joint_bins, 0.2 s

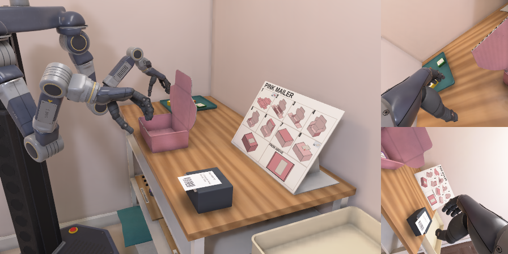R joints 7 32 15 108 39 -91 -64, 551 -217 1107, 57 0 -82, 53 76 37, 47, tips 15 16 124, 21 78 126, 4 78 126, -13 78 122, -28 81 109. L joints 53 17 -4 116 4 -96 -3, 350 488 987, 0 -1 -100, -71 -70 1, 92, tips 15 7 124, 21 -100 125, 4 -100 125, -12 -100 121, -27 -97 106. Torso joints 650. Base. Camera 895 -950 1419, -23 90 -38, 97 25 0

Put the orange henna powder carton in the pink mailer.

128 127 128 128 128 129 128 124 128 128 128 128 128 128 128 128 128 128 128 128 128 128 128 140 152 125 94 132 137 125 246 128 128 128 128 128 128 128 128 128 128 128 128 128 128 128 129 128 128 128
